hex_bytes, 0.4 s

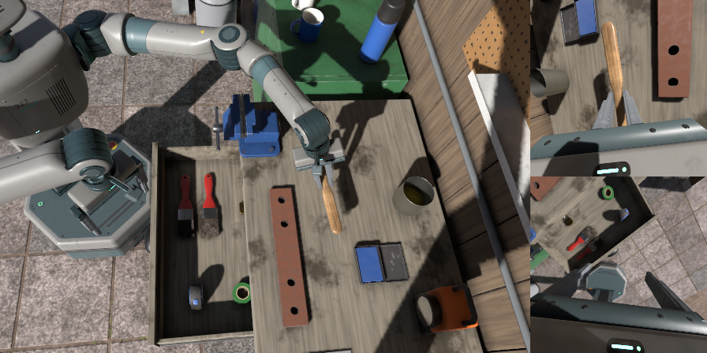R -238 907 338, 0 100 0, -64 0 -77, 128. L 283 1081 505, 33 94 -12, -94 31 -16, 21. Camera 1326, 9 90 43, 100 -10 0

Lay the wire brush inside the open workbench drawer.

8008008008008008000007FE7FD7DA800800800EA1
